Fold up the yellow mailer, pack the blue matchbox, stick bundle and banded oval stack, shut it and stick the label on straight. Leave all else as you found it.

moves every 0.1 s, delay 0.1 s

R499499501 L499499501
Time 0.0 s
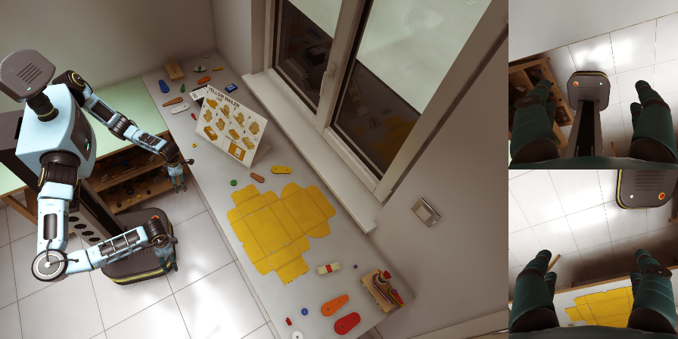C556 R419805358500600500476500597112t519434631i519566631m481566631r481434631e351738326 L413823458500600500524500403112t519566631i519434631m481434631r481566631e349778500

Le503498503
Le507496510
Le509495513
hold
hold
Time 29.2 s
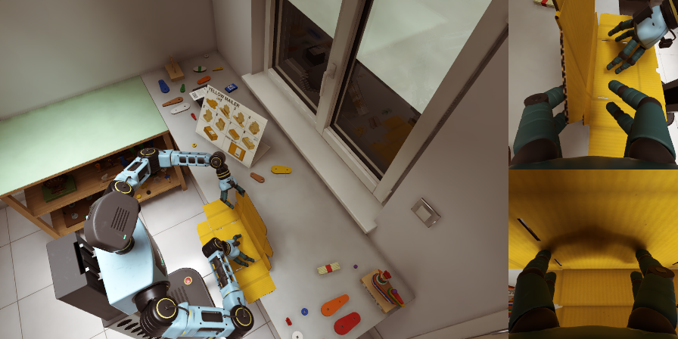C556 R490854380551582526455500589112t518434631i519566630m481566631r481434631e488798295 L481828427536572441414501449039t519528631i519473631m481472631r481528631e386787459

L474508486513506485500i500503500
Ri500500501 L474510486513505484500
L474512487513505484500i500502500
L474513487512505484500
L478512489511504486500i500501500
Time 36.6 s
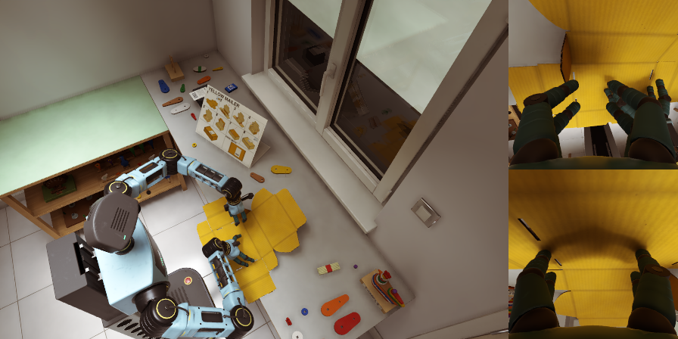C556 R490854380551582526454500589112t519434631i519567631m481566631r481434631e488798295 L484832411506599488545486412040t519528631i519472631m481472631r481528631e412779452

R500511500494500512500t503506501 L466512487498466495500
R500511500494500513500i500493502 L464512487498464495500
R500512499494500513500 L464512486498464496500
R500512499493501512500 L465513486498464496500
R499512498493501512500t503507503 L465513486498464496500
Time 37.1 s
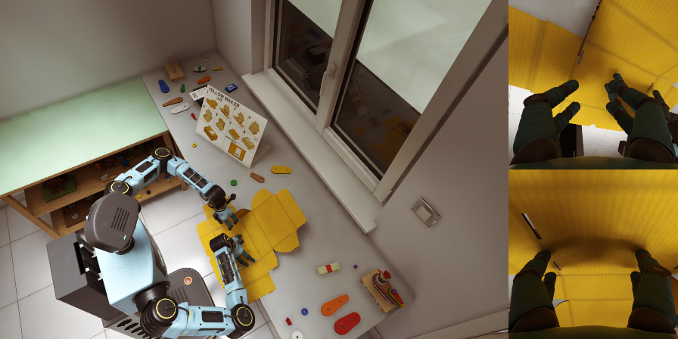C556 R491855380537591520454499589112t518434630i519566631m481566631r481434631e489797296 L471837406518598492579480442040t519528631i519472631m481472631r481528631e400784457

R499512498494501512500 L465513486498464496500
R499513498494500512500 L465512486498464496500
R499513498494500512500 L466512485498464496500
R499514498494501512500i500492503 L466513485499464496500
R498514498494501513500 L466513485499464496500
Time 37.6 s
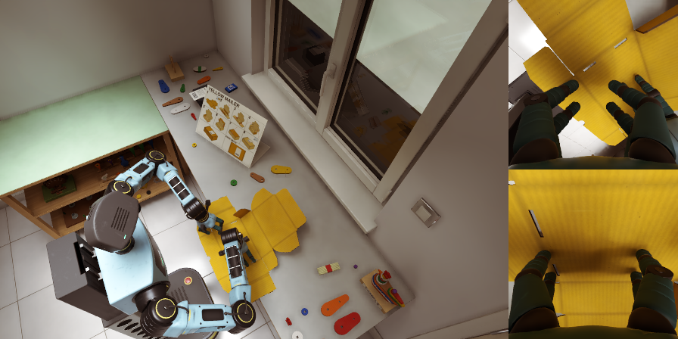C556 R491856380520598510454500589112t518434631i519567631m481566631r481434631e490795299 L456843400527596502596473493040t519528631i519472631m481472631r481528631e391790457

R498514497494501512500 L468514485499466495500
R498514497495500510500t504507503 L472515486499470494500
R497513497497500507500i500491503 L482520484501479492500e500518487
L492523482504489489500e529496496
L502524485505496488500e557472501
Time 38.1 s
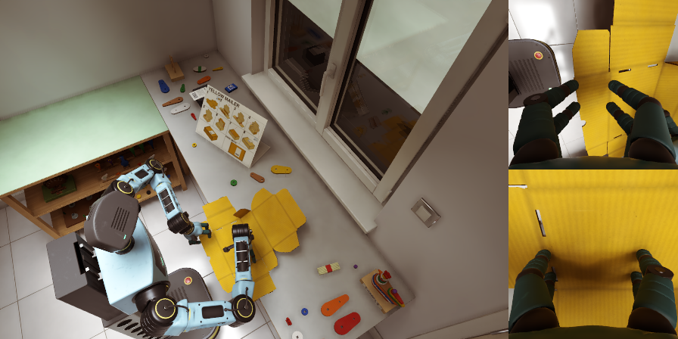C556 R492857380503600501454500589112t519434631i519567630m481567631r481434631e489795304 L442849394532594515585465539040t519528631i519472631m481472631r481528631e386800452

Ri500491503 L508521493506499489500e570457500
Rt502507502 L514511503504499493500e551462499
Ri500490504 L517497509503500497500e526472501
Rt501507503r500501501 L519481511500500502500e508476507
Rt501507503m500499501 L520471510497500506500m500502500
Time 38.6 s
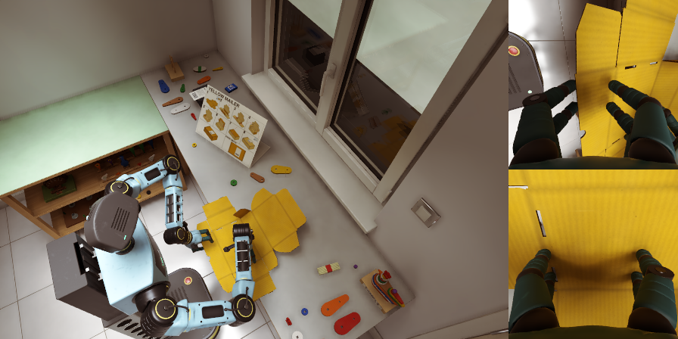C556 R492857380502600501455500589112t520434631i519567630m481567631r481433631e489795304 L446856392545586523577449539042t519528631i519470631m481470631r481528631e408787451

L526468513496500509500i500504500
R497512497500500501500m500498501 L532472516495500510500i500506499m500506500
Rt501507502r500502500 L537481518495500511500i500507499m500507500
Rt500507502 L540490519494500511500i500508499m500508499
Ri500489504 L541501520494500510500i500509499m500509499
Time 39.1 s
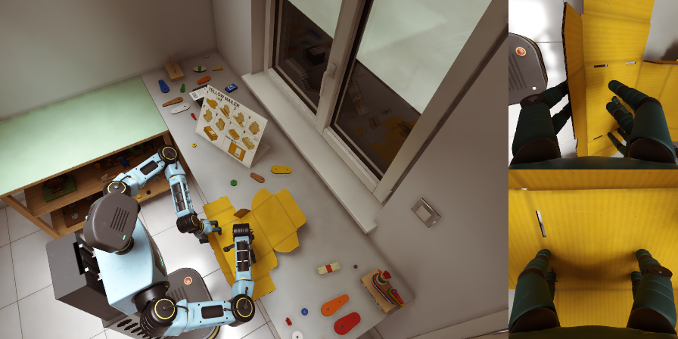C556 R492857380502600501455500589112t519434631i519567631m481567631r481433631e489795304 L457845397534592518583462541045t519528631i519467631m481467632r481528631e408777455

L539508519495500508500i500509499m500509499
L527508512496500505500i500509499
L512503505m500508499
L492494496500500498500i500507499m500507499e497496503
Ri500488504r500502501 L478487491502500496500m500507499
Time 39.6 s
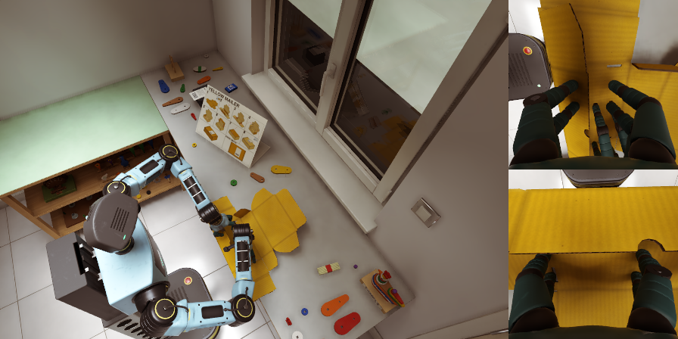C556 R492857380502600501455500589112t519434631i519567631m481567631r481434631e489795304 L470847404523597512586475543041t519528631i519472631m481471631r481528631e411775454

Rm500497501 L468484493501500499500
L463484500499500503500i500503500
L461486508496500507500i500501500m500501499
Rt500507503 L459487513495500510500i500499500
L458489515494500512500i500498500m500497500
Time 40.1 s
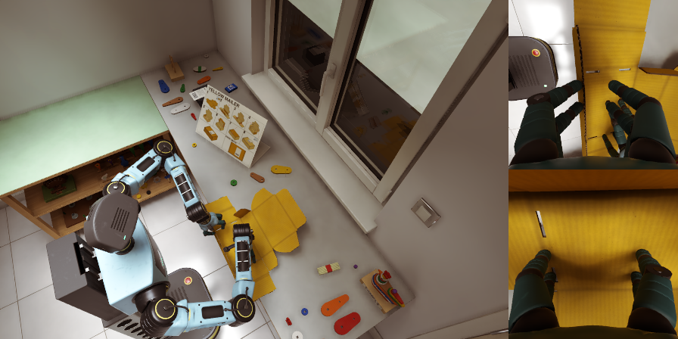C556 R492857380502600501455500589112t519434631i519567631m481567631r481434631e489795304 L457841403522597511586475544035t519528631i519477631m481477631r481528631e404772459

Ri500488504 L458492515494500513500i500496500m500495501
L458498514493501513500i500496500
L458504513494501513500
Rr500503502 L457509512494500513500
Ri500488504 L459510511494500512500
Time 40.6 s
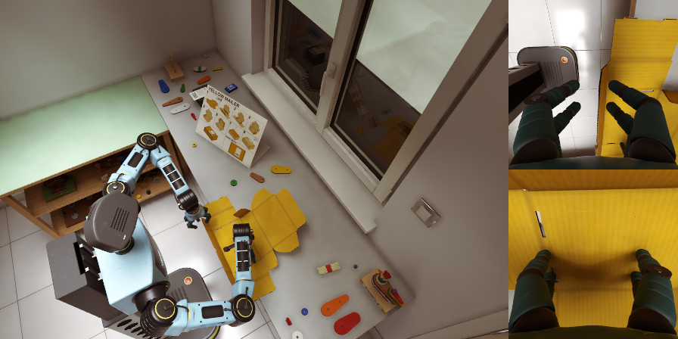C556 R491857381502600501455500589112t519434631i519566631m481566631r481433631e489795304 L438839410505600502589494545039t519528631i519473631m481473631r481528631e386769465

L471507507
Ri500487503 L486504503498500505500
hold
Rm500497500 L500500499500500501500
R497512496t500508502i500488504r500504501
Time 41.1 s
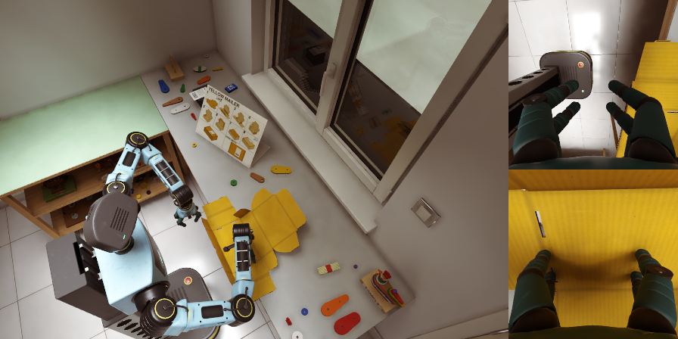C556 R491857381502600501455500589112t518434631i519566631m481566631r481433631e489795304 L426842413494600497589507545040t519528631i519472631m481472631r481528631e376769466

Rm500497501
L501501500t500494500i500505500m500506500r500494500e502497500
L501509500501500499500t500488500i500511500m500512500r500488500
L500517500502500497500t500488500i500511500r500488500
L500523499502500495500t500497499i500505499m500506498r500494498
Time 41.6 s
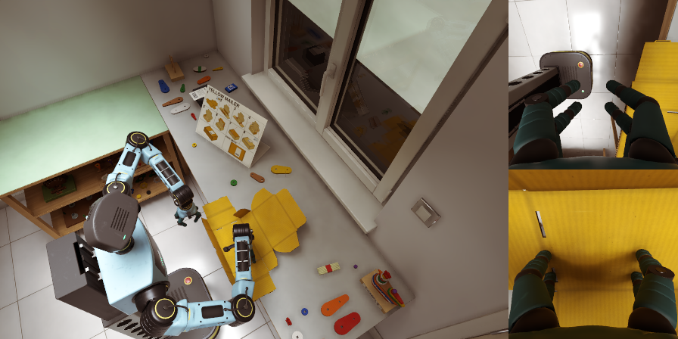C556 R491857380502600501455500590112t518434631i519567630m481566630r481434631e489795304 L426842413494600497589506545030t519523631i519476631m481477631r481524631e377768466

Rt501507503i500487505 L501523500503500494500t500491497i500515495m500516494r500484494
Rr500504501 L509515504503500493500t500498499i500503499m500504499r500496499
Rm500496502 L517506508504500492500t500492498i500511497m500511497r500489497
L523500511505500491500t500504502i500495503m500494503r500506503
L525498512505500491500t500498500i500503500m500503500r500497500
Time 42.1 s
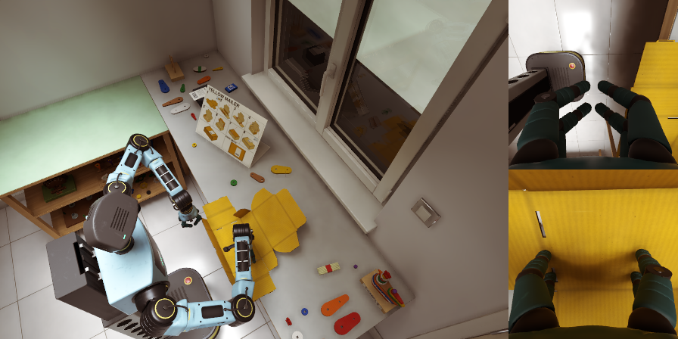C556 R491857380502600501455500589112t518434631i519566631m481566631r481434631e489795304 L429850415503600501589496545008t519513629i519489628m481490628r481510628e377771465

L526497511505500490500t500503502i500494503m500493503r500507503
L527497509505500490500r500507503
Ri500487504 L527498503505500491500r500509503
L526497497504500493500r500507502e520502498
L522497489t500501500r500506501e525502497
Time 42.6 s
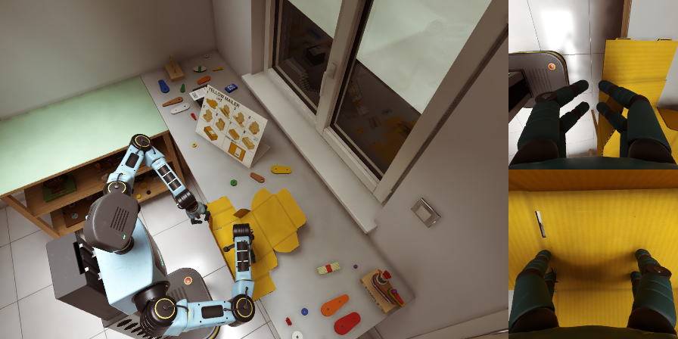C556 R491857380502600501455500589112t518434631i519566631m481566631r481434631e489795304 L441849419518598509588480544013t519515631i519485631m481486631r481514631e380772465

Ri500487504 L519498482
Rr500504502 L513499475501500499500
L510500472r500501500
Rt502508503 L509500471r500499500
Rr500504502 L511500472500500500500r500498500
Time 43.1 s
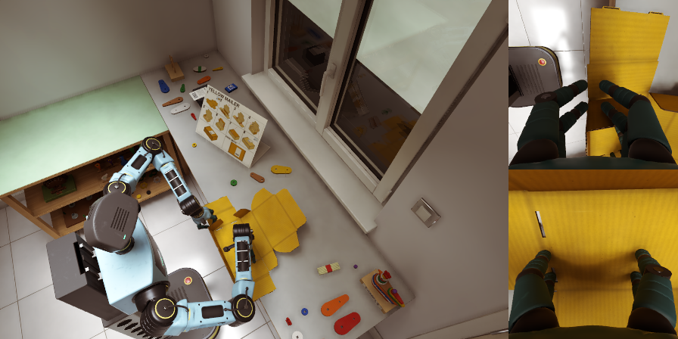C556 R491857381502600501455500589112t518434631i519566631m481566631r481434631e489795304 L448849413521597511587476544015t519516631i519485631m481485631r481520632e392774463

L513500472r500497499
L514500473r500497499
L513500472r500497499e528506486
L512500474r500497499e526504486
L509499482r500496499
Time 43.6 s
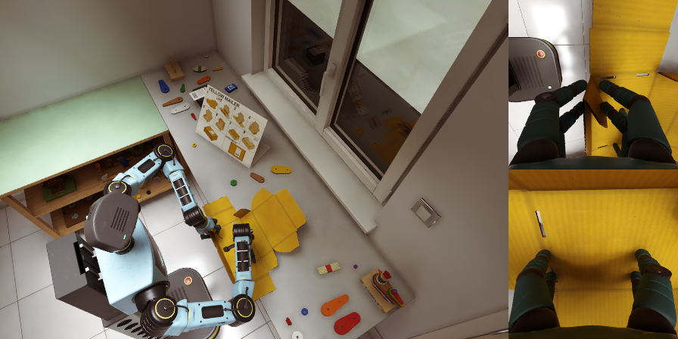C556 R491857381502600501455500589112t519434631i519566631m481566631r481434631e489795304 L454849399521597511587476544016t519516631i519484631m481483632r481518632e404778457

L503499493
L494497510i500501499
Rt501507503 L486494524m500502499
L481487530i500502499
L481480528
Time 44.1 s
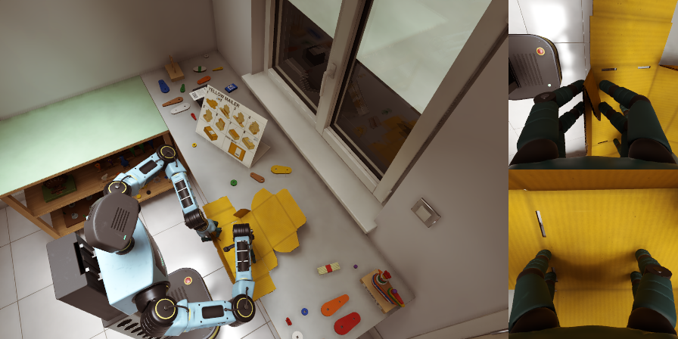C556 R491857380502600501455500589112t519434631i519566631m481566631r481434631e489795304 L454848399522597511587476544016t519516631i519483631m481483632r481516631e405777457

Rm500497501 L483471521500501500500i500501500r500498500
L488466514500504501500m500503499
Rt500508502 L498470510501512503500
Rr500505501 L508479508502522504500m500501500r500501500
L516488507502530506500e504484501
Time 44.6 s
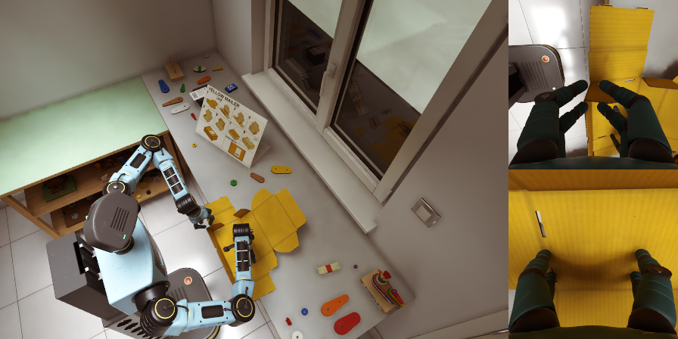C556 R491857381502600501455500589112t519434631i519566631m481566631r481434631e489795304 L447836408522597510589476539015t519516631i519485631m481485631r481514631e391770464

L520492507502534506500m500499500
Ri500486504 L522494507502535506500m500499500
Rr500504502 L522495507502535506500
L523495507502536506500
Rt501507503 L523495507502536505500
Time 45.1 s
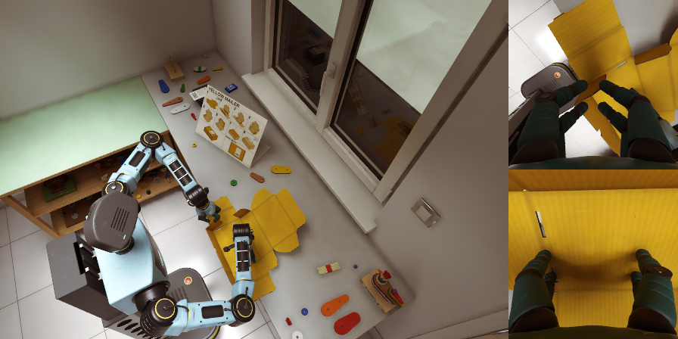C556 R491857380502600501455500590112t518434631i519566631m481566631r481434631e489795304 L455832412516599503598485490015t519516631i519485631m481485631r481515631e394764463

L523495507502536505500
L522495507502536505500
L522495507502536506500
L522495506502536506500
Rm500497502 L523495506502536506500
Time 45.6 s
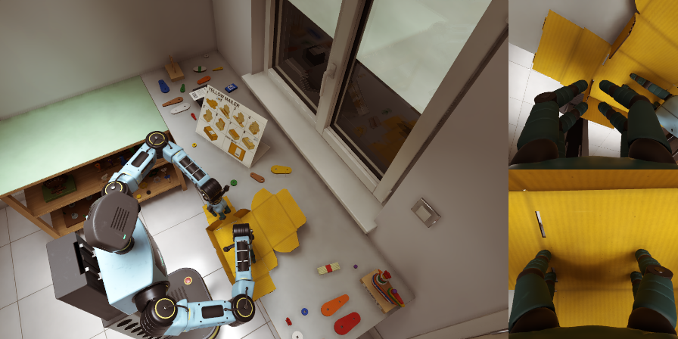C556 R491857381502600501455500589112t518434631i519566631m481566631r481434631e489795304 L465830415507600499578494438015t519516631i519485631m481484631r481515631e402762461

L521495506502534505500
L515496504501524503500
hold
hold
hold
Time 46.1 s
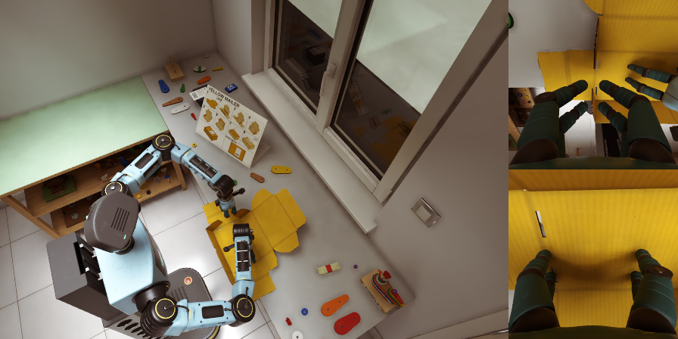C556 R491857380502600501455500589112t519434631i519566631m481566632r481434631e489795304 L473828417500600500545500411015t519516631i519485631m481484631r481515631e409761458

hold
Rm500496500 L507502503498500504500t500512500i500487500m500488500r500513500
L513503506496501508500
L518503508495501511500t500510500
Rm500497501 L519503508495501511500m500495500
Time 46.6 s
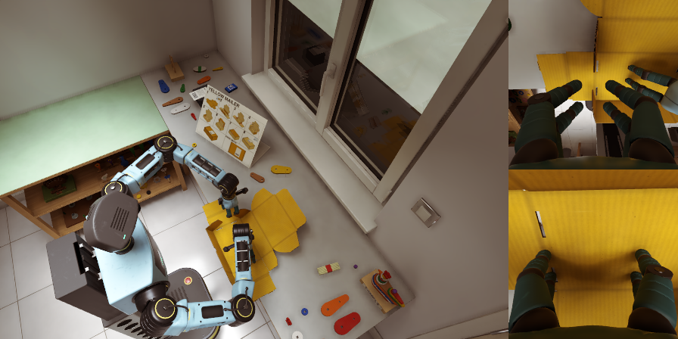C556 R491857381502600501455500589112t519434631i519566631m481566631r481434631e489795304 L475829419494600497545500411035t519526631i519475631m481475631r481525631e411762456

Rt501508502 L519504508495501511500
L518505508494501511500
L515509506495500509500
Ri500486505 L511514504497500506500
Rm500496502 L506521502
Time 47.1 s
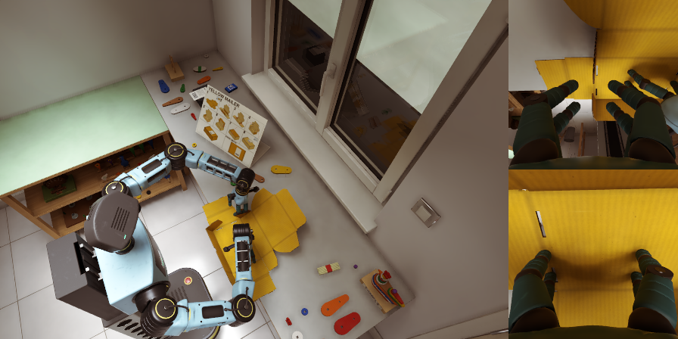C556 R491857380502600501455500589112t519434631i519566631m481566631r481434631e489795304 L483831422477597488544500410040t519528631i519472631m481472631r481528631e422765448

Rt501507503 L502524501
L500518500
hold
hold
L500501500500500500500
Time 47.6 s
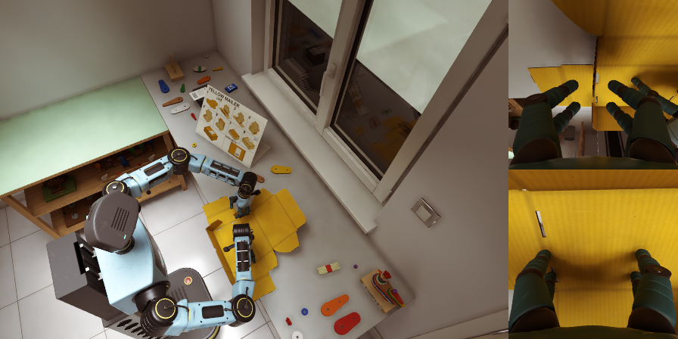C556 R491857380502600501455500589112t519434631i519566631m481566631r481434631e489795304 L484838423475596488544500410040t519528631i519472631m481472631r481528631e424769445

hold
hold
Lt500492500i500508500
Lt500488500i500509499
Lt500486499i500512498
Lt500486498i500512497
